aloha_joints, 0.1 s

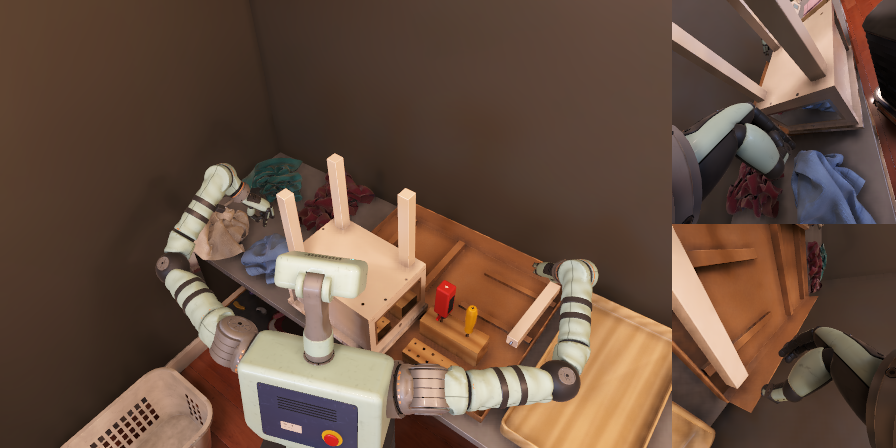R joints 42 78 -10 74 117 -72 -62, 618 -511 148, 50 -30 -81, 43 90 -7, 45, tips 13 10 104, 18 68 105, 3 68 105. L joints 76 81 -30 82 157 -115 -10, 532 334 281, 0 0 -100, -24 97 1, 0, tips 18 -37 67, 15 -39 104, 5 -37 62. Torso joints 150. Base. Camera -488 -314 1373, 67 27 -69, 29 -95 -9
[1.334, 1.409, -0.530, 1.431, 2.742, -2.006, -0.166, 0.00, 0.018, -0.037, 0.067, 0.015, -0.039, 0.104, 0.005, -0.037, 0.062, 0.735, 1.361, -0.172, 1.297, 2.046, -1.252, -1.086, 0.56, 0.013, 0.010, 0.104, 0.018, 0.068, 0.105, 0.003, 0.068, 0.105, 0.150, 0.000, 0.000, 0.000]

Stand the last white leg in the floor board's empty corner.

[1.333, 1.409, -0.530, 1.431, 2.742, -2.006, -0.167, 0.00, 0.018, -0.037, 0.067, 0.014, -0.040, 0.104, 0.004, -0.036, 0.062, 0.762, 1.262, -0.187, 1.196, 1.965, -1.198, -1.206, 0.56, 0.013, 0.010, 0.104, 0.018, 0.068, 0.105, 0.003, 0.068, 0.105, 0.150, 0.000, 0.000, 0.000]
